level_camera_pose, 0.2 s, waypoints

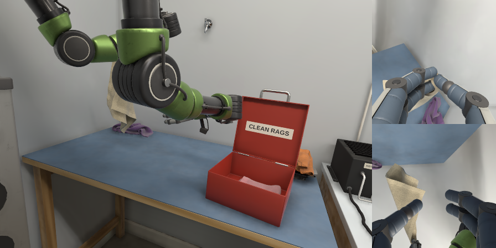R -46 187 805, -93 31 19, -21 0 -98, 34, tips 0 -26 145, 12 25 146, -12 25 146. L -269 -42 972, -81 58 9, -27 -50 82, 0, tips 0 7 145, 12 -4 147, -12 -3 147. Base. Camera 397, 2 25 97, 100 -7 0
R488547451407531519479500402034t500500500i500500500m500500500 L433489493419558509473450582000t500500500i500500500m500500500 B500500500

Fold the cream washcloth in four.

Rt500499500i500501500 L432490493419558509473450582001t500474485i500520489m500521488
